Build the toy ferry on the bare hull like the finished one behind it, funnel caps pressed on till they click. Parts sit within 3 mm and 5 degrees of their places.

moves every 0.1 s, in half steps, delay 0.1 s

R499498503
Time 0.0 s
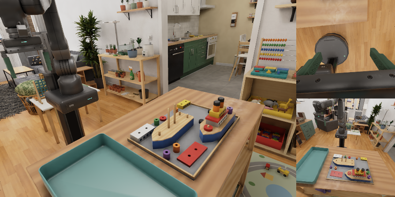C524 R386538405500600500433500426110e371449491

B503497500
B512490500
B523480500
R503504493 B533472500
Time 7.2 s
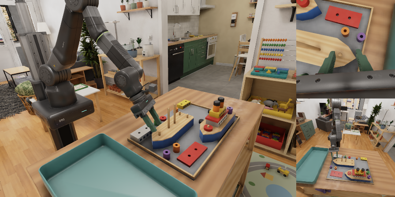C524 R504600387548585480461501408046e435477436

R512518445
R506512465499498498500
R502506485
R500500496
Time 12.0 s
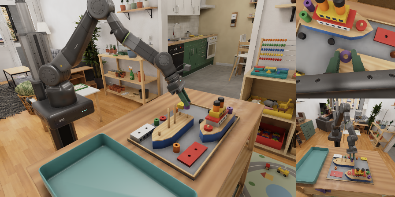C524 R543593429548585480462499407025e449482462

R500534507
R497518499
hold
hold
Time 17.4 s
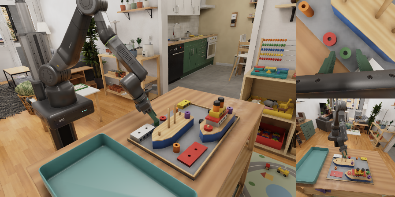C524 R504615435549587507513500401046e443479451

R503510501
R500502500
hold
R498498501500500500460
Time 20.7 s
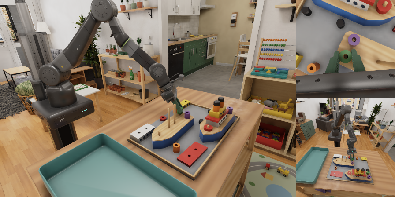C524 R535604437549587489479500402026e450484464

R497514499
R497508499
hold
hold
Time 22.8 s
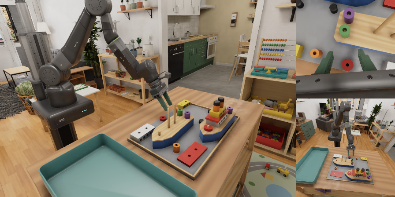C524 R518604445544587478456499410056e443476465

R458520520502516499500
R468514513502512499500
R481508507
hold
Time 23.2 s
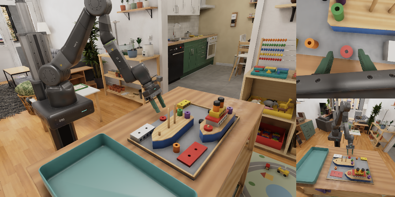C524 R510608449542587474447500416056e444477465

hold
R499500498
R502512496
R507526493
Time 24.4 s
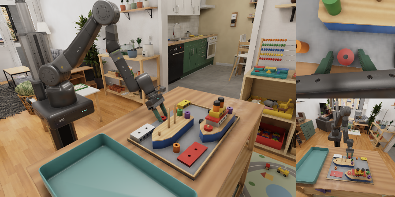C524 R514620446541587474447500415056e452487460

R497498499499500498460
R497498499500500500460
hold
R498498501500500500462
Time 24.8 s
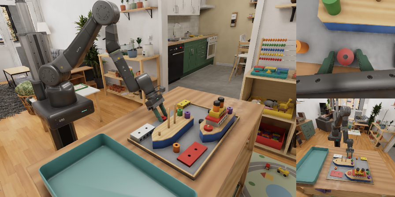C524 R514620446541587474447500415037e452487460

hold
R497494499
R497480499
R494464494
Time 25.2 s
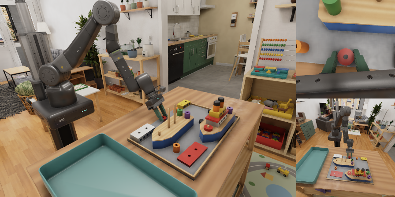C524 R514620446541587474447500415036e451485460

R480456472500496500500
R464454447500494500500
R455458426500492500500
R453462416500492500500
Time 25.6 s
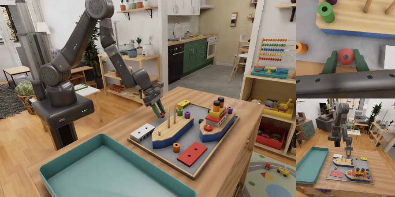C524 R509610438542587475450500414036e442477453

R460466407500492500500
R473468403500490500500
R494468402500490500500e454490432
R508470402500490500500
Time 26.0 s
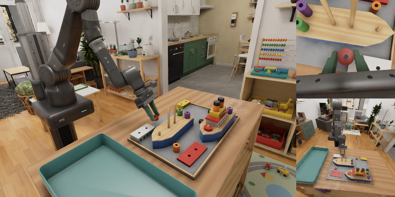C524 R502603417544587478456500410036e431472437

R515476405500492500500
R520484416500492500500
R513502446
R505518475
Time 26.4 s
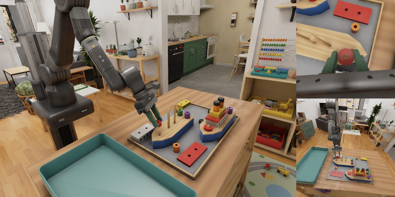C524 R506599397545587481462500408036e428475427

R501514494
hold
hold
hold
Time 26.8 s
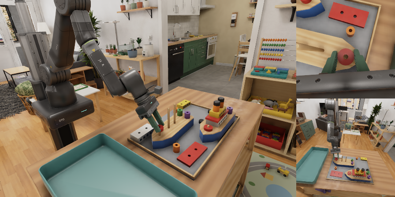C524 R506601395545587481462500408036e430476427

R498500501500498500500
hold
R498502501
R501506502
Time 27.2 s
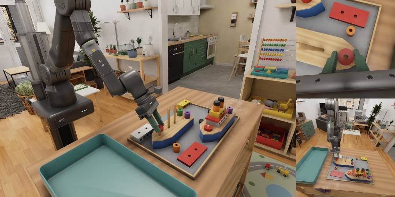C524 R506602395545587482462500407036e430477426

R502510503
R499512503
R498512501499498498500
R498512501
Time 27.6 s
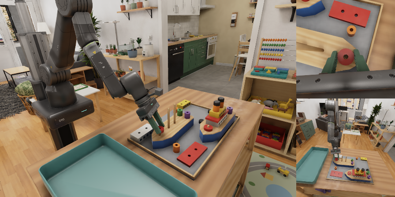C524 R507604396545587482463500407036e432479426

R498512501
R498514501
R500514500
R500514500e519510511
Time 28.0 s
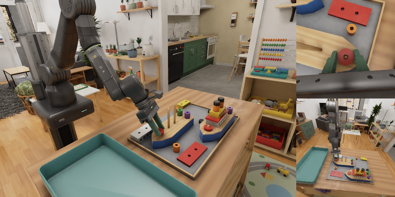C524 R507607396545587482463500407036e435481427

R498510501e519508514
hold
hold
hold
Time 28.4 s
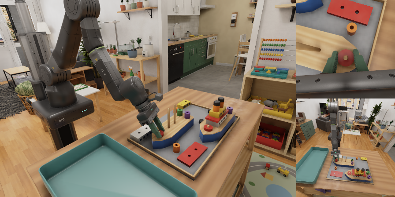C524 R507609395546587482463500407034e437482429

R498498501
hold
hold
hold
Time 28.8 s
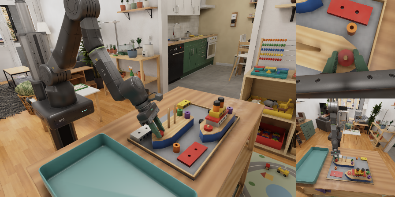C524 R507609396546587482463500407034e437481429

R498498501500500500515
hold
hold
hold
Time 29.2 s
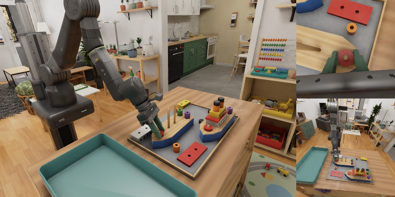C524 R507609396546587482463500407049e437481429

hold
hold
R500494500
R498486501e485492488
R497478502e475486483
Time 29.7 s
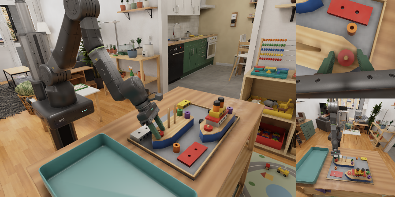C524 R507608396546587482463500407049e436481428

R492476503500496500525
R483476506500484500500
R478480510500472500500
R474490512502464499500
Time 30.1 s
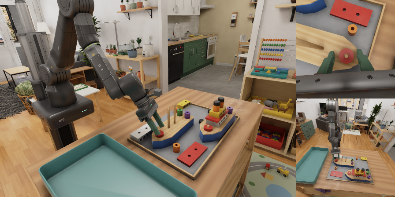C524 R505603397547587485471499404049e431477428

R471500514501462502500
R470502512500462500500
R468504513500462500500
R471504514500462500500
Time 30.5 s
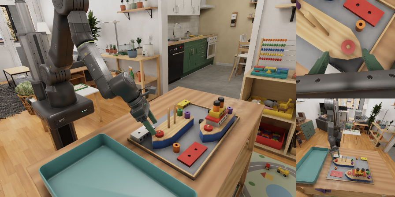C524 R499603399549587500500500400074e427476424

R470502512500462500500
R468504513500462500500
R468504513501462502500
R468504513501462502500
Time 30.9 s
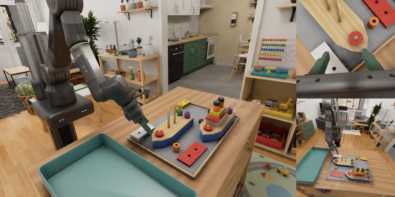C524 R492604402547587514529500404074e424476420

R467502512500462500500
R467502512500462500500
R468504513500462500500
R470504512501464502500
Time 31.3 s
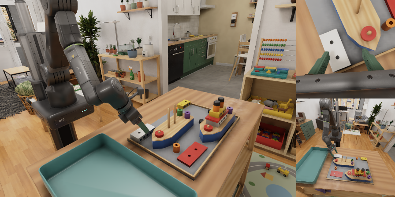C524 R486605405540587527556500417074e421477416

R473504510501470502500
R479502508500478500500
R485500507500484500500
hold
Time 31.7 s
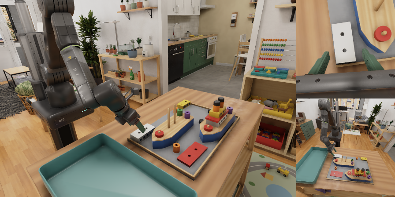C524 R480606407534587535572500430074e420478414

hold
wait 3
R501500502
hold
hold
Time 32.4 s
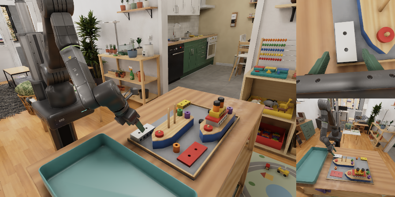C524 R480606407533588536573501432074e420478414

R503512505
R506528510
R511540514
R512546516501500497500
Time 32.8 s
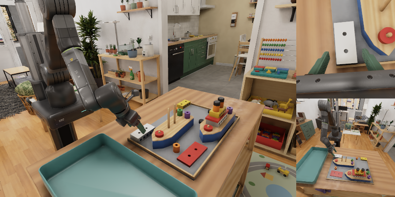C524 R482610408533588536573501432074e424482412

R510538512
R505526508
R500512504
hold
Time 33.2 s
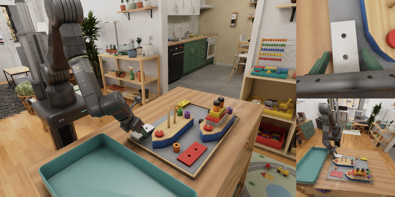C524 R484618410534587536573500432074e428486411

R498498501
R498498501500500500460
R498498501500500500460
R500498500500500500460
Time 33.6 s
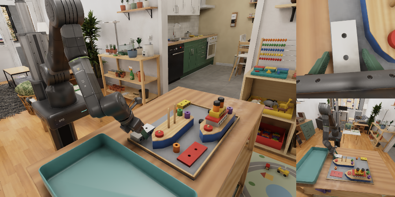C524 R484618410534587536573500432062e428486411

R500498500500500500460
R498498501500500500490
R498498501500500500490
R498496501500500500490
R498482501
R499462503
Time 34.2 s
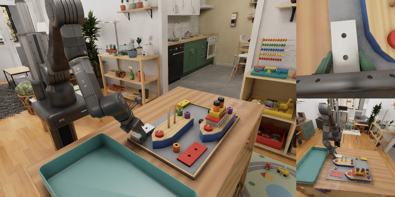C524 R484617410533587536573500432056e427485411

R498438501
R498418501
R498410501
R501410502
